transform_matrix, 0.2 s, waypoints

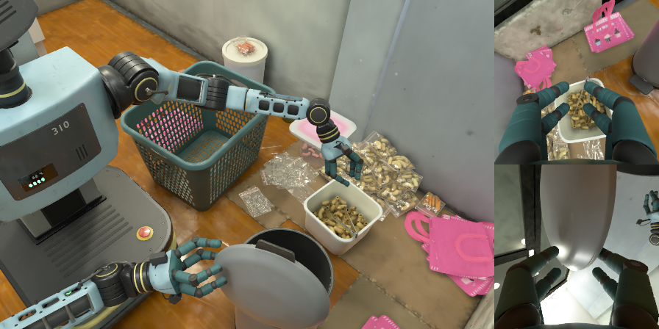R 465 117 518, 62 76 19, -71 65 -27, 46, tips 19 -32 131, 19 30 131, -19 32 131, -19 -32 131. L 473 632 345, 65 0 -76, -34 -90 -29, 20, tips 19 18 131, 19 -18 131, -19 -18 131, -19 18 131. Camera 758 -119 1241, -45 48 -75, 72 69 2
right matrix: 0.334 -0.713 0.617 0.465 -0.029 0.646 0.762 0.117 -0.942 -0.272 0.195 0.518; gripper: 0.046; thumb: 0.019 -0.032 0.131; index: 0.019 0.030 0.131; middle: -0.019 0.032 0.131; ring: -0.019 -0.032 0.131
left matrix: 0.679 -0.342 0.650 0.473 -0.446 -0.895 -0.005 0.632 0.583 -0.286 -0.760 0.345; gripper: 0.020; thumb: 0.019 0.018 0.131; index: 0.019 -0.018 0.131; middle: -0.019 -0.018 0.131; ring: -0.019 0.018 0.131

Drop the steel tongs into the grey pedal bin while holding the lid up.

right matrix: 0.294 -0.722 0.627 0.473 0.094 0.674 0.733 0.094 -0.951 -0.157 0.266 0.517; gripper: 0.036; thumb: 0.019 -0.020 0.131; index: 0.019 0.031 0.131; middle: -0.019 0.020 0.131; ring: -0.019 -0.020 0.131
left matrix: 0.713 -0.339 0.615 0.474 -0.459 -0.888 0.043 0.647 0.531 -0.312 -0.788 0.334; index: 0.019 -0.018 0.130; middle: -0.019 -0.018 0.130
